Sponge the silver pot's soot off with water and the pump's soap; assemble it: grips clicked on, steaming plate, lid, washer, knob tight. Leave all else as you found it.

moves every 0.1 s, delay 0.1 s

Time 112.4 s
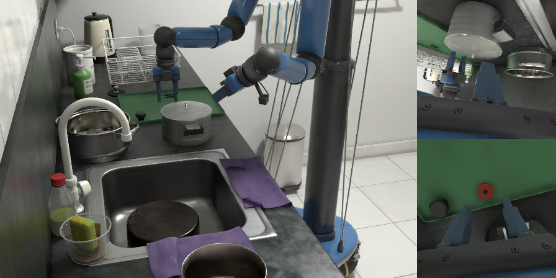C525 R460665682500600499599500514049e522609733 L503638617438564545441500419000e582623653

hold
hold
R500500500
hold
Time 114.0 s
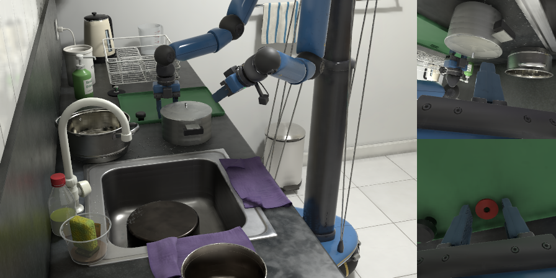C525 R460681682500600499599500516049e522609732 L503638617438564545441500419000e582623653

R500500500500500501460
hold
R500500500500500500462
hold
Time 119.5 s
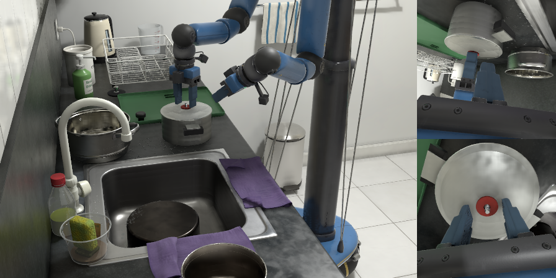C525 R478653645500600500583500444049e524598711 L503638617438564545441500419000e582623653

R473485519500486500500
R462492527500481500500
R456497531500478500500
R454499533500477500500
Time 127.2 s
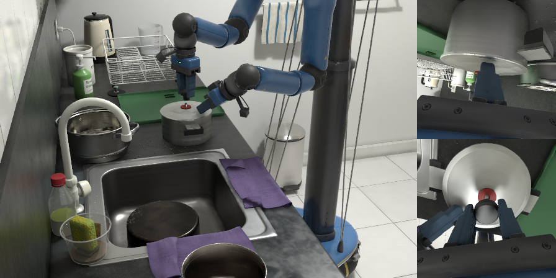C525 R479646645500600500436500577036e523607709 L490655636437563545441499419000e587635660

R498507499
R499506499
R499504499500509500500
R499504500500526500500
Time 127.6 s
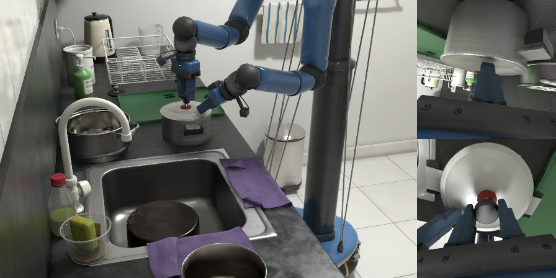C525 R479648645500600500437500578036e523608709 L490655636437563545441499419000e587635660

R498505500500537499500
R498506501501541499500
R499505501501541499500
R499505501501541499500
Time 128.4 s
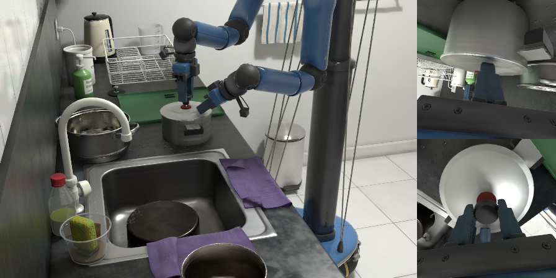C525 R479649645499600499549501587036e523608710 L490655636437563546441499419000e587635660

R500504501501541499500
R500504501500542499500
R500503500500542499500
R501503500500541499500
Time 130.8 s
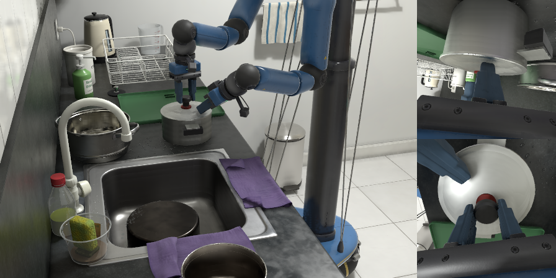C525 R479651645500600501408500460036e523608709 L490655636437563545441499419000e587635660

R501504499500541500500
R501504499500541500500
R501504499500537500500
R501504499500522500500
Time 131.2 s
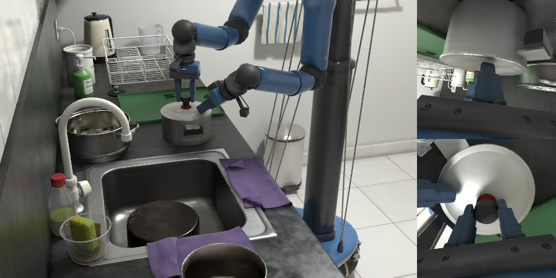C525 R479651645500600500402500521036e523608709 L490655636437563545441499419000e587635660

R501504499500507500500
hold
hold
R499501499
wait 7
R499501499500500500510
hold
hold
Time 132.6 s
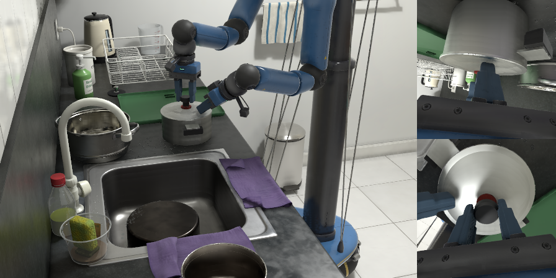C525 R479651645500600500406500533036e523608710 L490655636437563545441499419000e587635660

hold
hold
R499502500500483500500
R499503500500459500500
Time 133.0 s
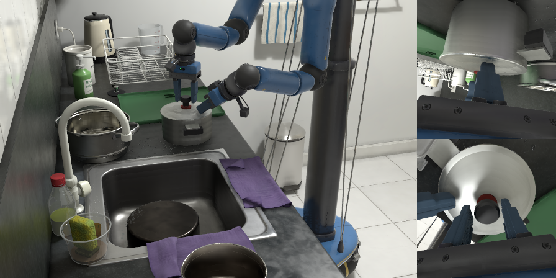C525 R479651645500600500406500533046e523608710 L490655636437563545441499419000e587635660

R499503500500446500500
R499502499500443500500
R499501499500442500500
R499500499501442500500
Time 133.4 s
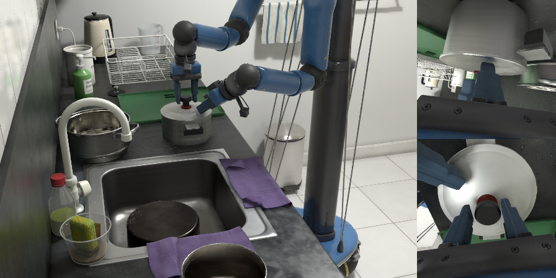C525 R479652645500600500408500461046e524608710 L490655636437563545441499419000e587635660

R499501500501443499500
R499501499500443499500
R498501499500442500500
R498501499500442500500
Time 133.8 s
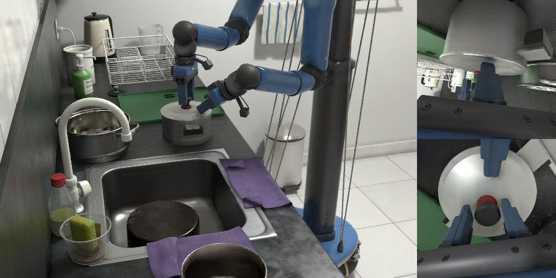C525 R479651645500600500472500404046e523608710 L490655636437563545441499419000e587635660

R499501500500443500500
R499500500500443500500
R499501499501442500500
R498501499501442500500
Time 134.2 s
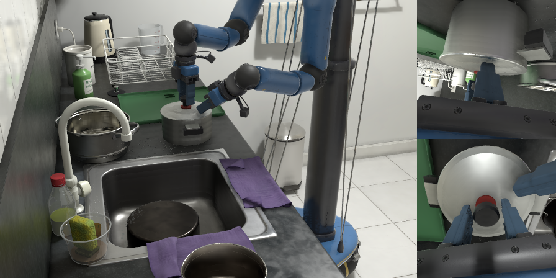C525 R479651646500600500556500417046e524609710 L490655636437563545441499419000e587635660

R498501499500442499500
R499500499500443499500
R499500499500443500500
R499501499500442500500
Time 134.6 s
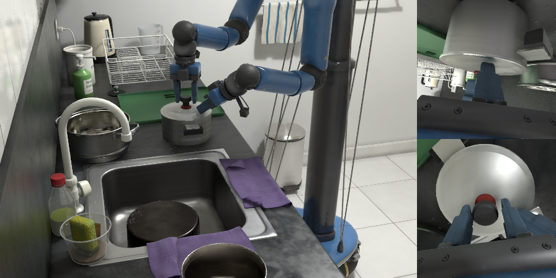C525 R479651645500600500600500492046e523608710 L490655636437563545441499419000e587635660

R499501500500442500500
R498501500500443500500
R498501499500443500500
R498501499500442500500
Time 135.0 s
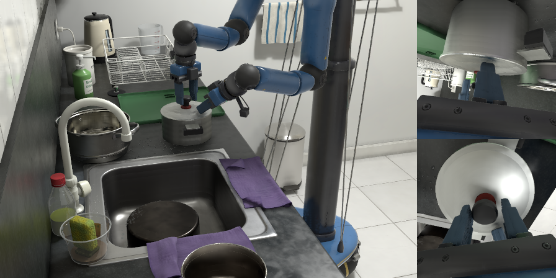C525 R480651645500600500570500572046e524608710 L490655636437563545441499419000e587635660

R499501499500442500500
R499501499500442500500
R499501499500442500500
R499501499501443500460
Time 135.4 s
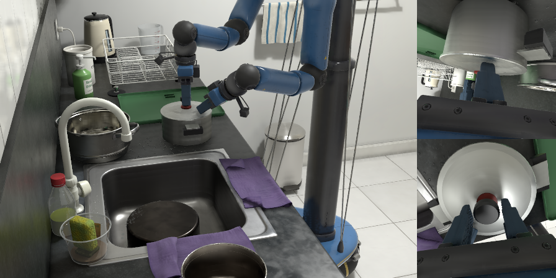C525 R479651645500600500488500599046e523608710 L490655636437563545441499419000e587635660

R499500500501460500460
R498500500500484500460
hold
R499501499500500500460
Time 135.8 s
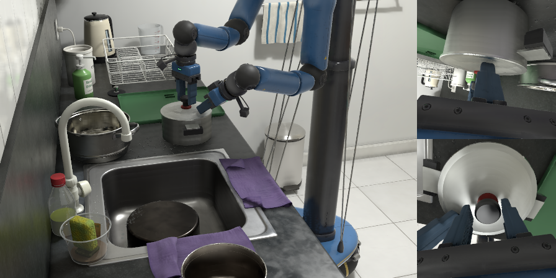C525 R479651645500600500436499576041e524608710 L490655636437563545441499419000e587635660

hold
R500501498500501499500
R500501498500518499500
R500501498499541500500
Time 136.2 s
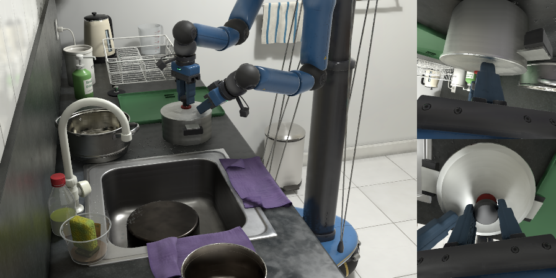C525 R479651646500600501436499577036e523608710 L490655636437564545441499419000e587635660

R500501498499554500500
R500501498500559500500
R500501498500559500500
R500501499499559500500
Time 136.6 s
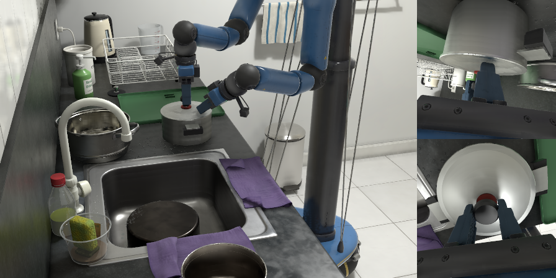C525 R479651645500600501504499600036e523608710 L490655636437563545441499419000e587635660

R500501499499559500500
R500501499500559500500
R500501500500559500500
R500501500499558500500
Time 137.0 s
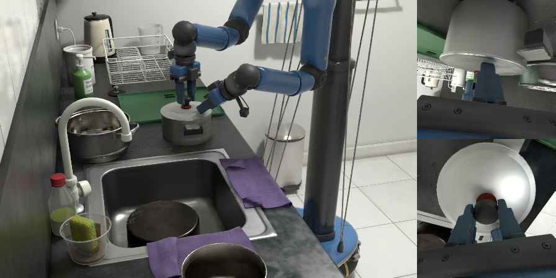C525 R479651645500600501580500560036e523608709 L490655636438563546441499420000e587635660

R500501500500558500500
R501501500500559500500
R501501500500559500500
R501501500500559500500
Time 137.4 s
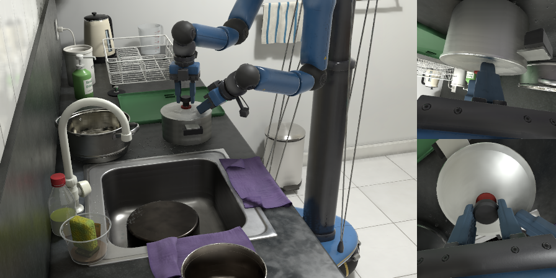C525 R479651645500600500597500477036e523608710 L490655636438563546441499420000e587635660

R501501500500559500500
R502501499501559500500
R502501499501558500500
R502501499500558500500
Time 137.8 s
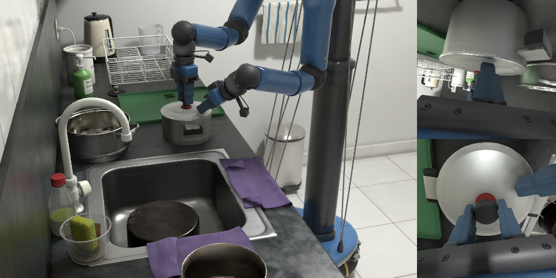C525 R479651645500600500543500410036e523608710 L490655636438563546441499420000e587635660

R502502499500559500500
R502501498501559500500
R502501498500558499500
R502502498500559499500
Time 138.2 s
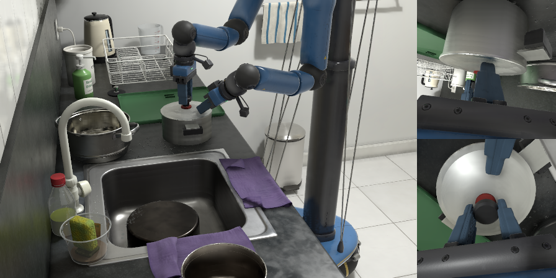C525 R479652646499600500458500409036e523608710 L490655636438564545441499420000e587635660

R502501497500559499500
R502501497500558500500
R502501497500558500500
R501501497500558499500
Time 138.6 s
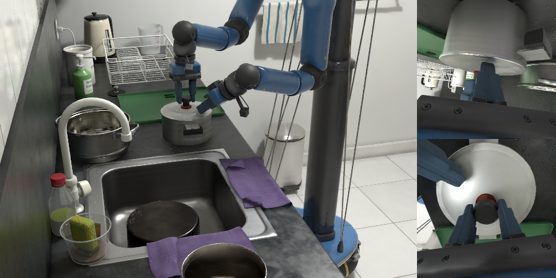C525 R479652646499600500403499475036e523608710 L490655636438564545441499419000e587635660

R501501496500541500500
R501501496499518500500
hold
hold
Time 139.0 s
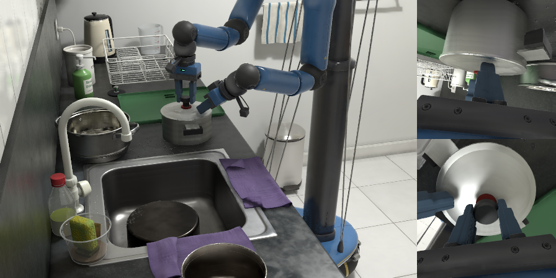C525 R479652646500600501406500533036e523608710 L490655636437564545441499419000e587635660

R499501499500500500500
hold
hold
hold
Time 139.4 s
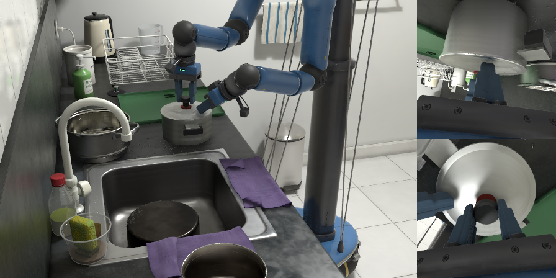C525 R479652646500600500406500534036e523608710 L490655636437563545441499419000e587635660

hold
R499501499
hold
hold
hold
R499501499500500500510
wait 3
R498500499500491500500
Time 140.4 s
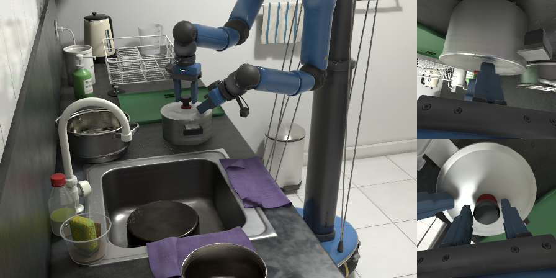C525 R479652646500600500406499534046e524608710 L490655636437563545441499419000e587635660

R499501498500469499500
R500501497500450499500
R500501498500443500500
R499501499500442500500
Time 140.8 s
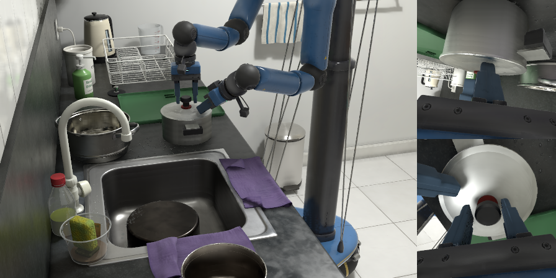C525 R480652645500600500402500480046e523608710 L490655636437563546441499419000e587635660

R498501499500443500500
R498501499500442499500
R499501499500442499500
R499501499500442500500
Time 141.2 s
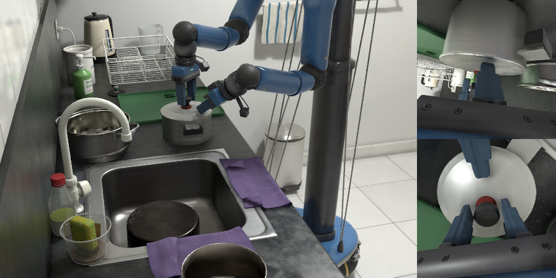C525 R479652645500600500453500411046e523608710 L490655636437563545441499419000e587635660

R499501499500442500500
R498501499501442500500
R498500499500443500500
R499500499500443500500
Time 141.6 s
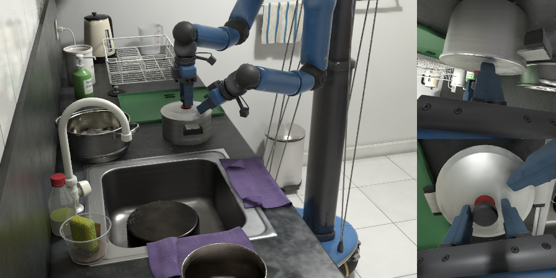C525 R479652645500600500539500408046e523608710 L490655636437563545441499419000e587635660

R499501500500442500500
R499501500501442500500
R498501499501442500500
R498501498500442499500
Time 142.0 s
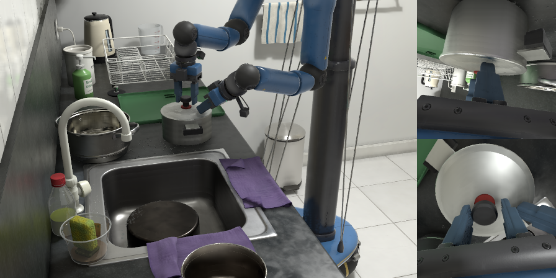C525 R480652645499600500596501472046e524608710 L490655636437563545441499419000e587635660

R498501499500443499500
R499501500500443500500
R499500499500442500500
R499501499500442500500
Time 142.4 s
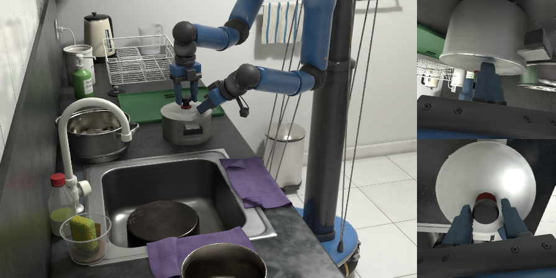C525 R479652645500600500582500557046e523608710 L490655636437563546441499419000e587635660

R498501499500442500500
R498501499500443500500
R498500499500443500500
R499501499500442500500
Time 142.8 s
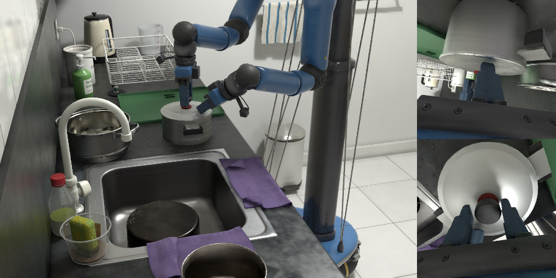C525 R479652645500600500508500600046e523608709 L490655636437563546441499419000e587635660

R499501499500442500500
R499501499500452500460
R499501499500474500460
R498501499500492500460
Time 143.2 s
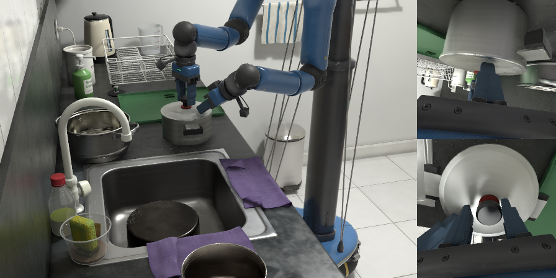C525 R479652645500600500437500578046e523608709 L490655636437563546441499419000e587635660

R500501498500499499460
hold
hold
R501501497500510500500
R501501497500532500500
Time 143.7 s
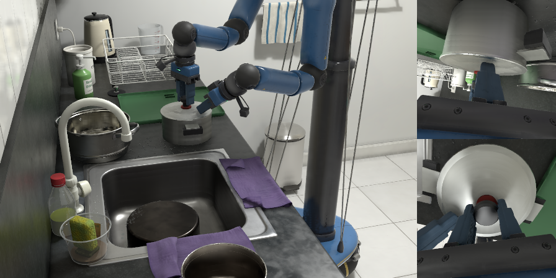C525 R479652645500600500435499576036e523608710 L490655636437564545441499419000e587635660

R501501497500551500500
R501501497500558500500
R501501497500559500500
R501501497500558500500
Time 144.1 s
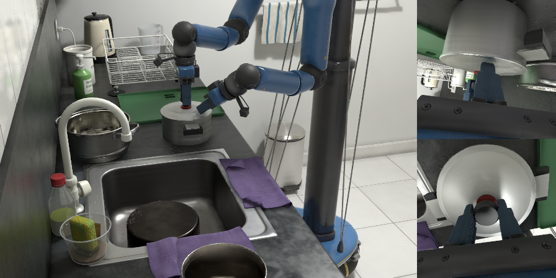C525 R479652645500600501495499600036e523608709 L490655636437564545441499419000e587635660

R501501497500558500500
R501501497500559500500
R501501497500559500500
R501501497500559500500
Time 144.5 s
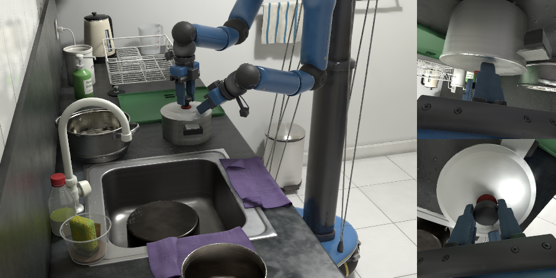C525 R479652645500600501574500568036e523608709 L490655636437564545441499419000e587635660

R501501497500559500500
R501501497500559501500
R501501497500559501500
R501501497500559500500
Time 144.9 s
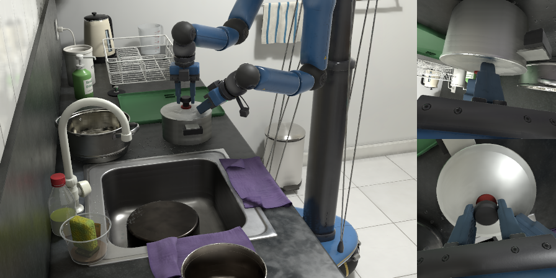C525 R479652645500600500599500486036e523608709 L490655636437564545441499419000e587635660

R501501497500559500500
R501501497500558500500
R501501497500559500500
R501501497500559500500
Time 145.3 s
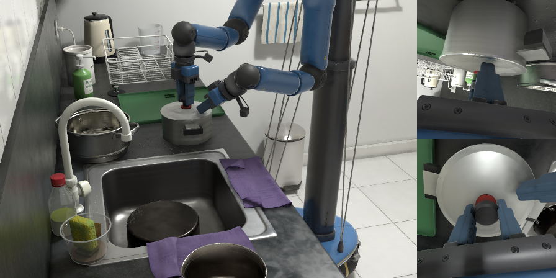C525 R479652645500600500552500414036e523608710 L490655636437564545441499419000e587635660

R501501497501559500500
R501501497501559500500
R501501497501558500500
R501501497500558500500
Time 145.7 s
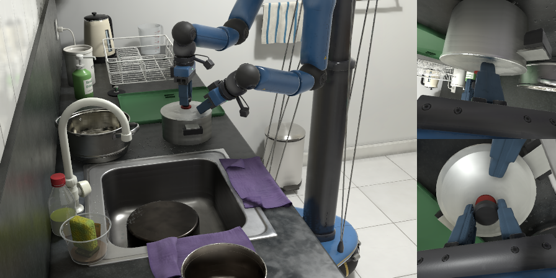C525 R479652645500600500466500406036e523608710 L490655636437564545441499419000e587635660

R501501497500559500500
R501501497500559499500
R501501497500559500500
R501501497500559500500
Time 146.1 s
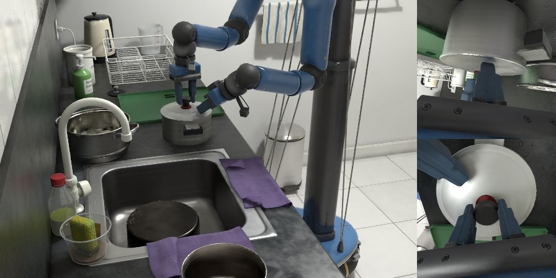C525 R479652645500600500406500467036e523608710 L490655636437564545441499419000e587635660

R501501497500550500500
R501501497500527500500
hold
hold
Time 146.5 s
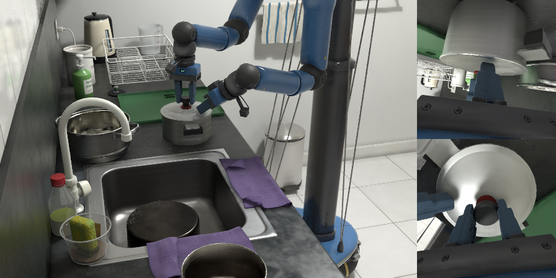C525 R479652645500600500405500532036e523608710 L490655636437564545441499419000e587635660

R499501499500500500500
hold
hold
hold
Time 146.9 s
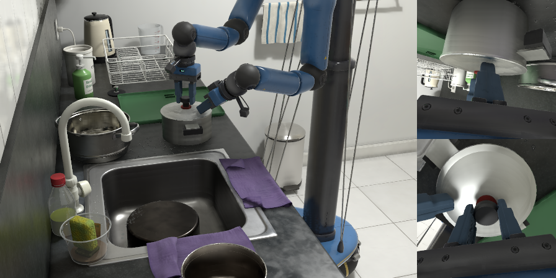C525 R479652645500600500405500533036e523608710 L490655636437563545441499419000e587635660

R499501499500500500500
hold
hold
hold
hold
R499501499500500500510
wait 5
R498500499500490500500
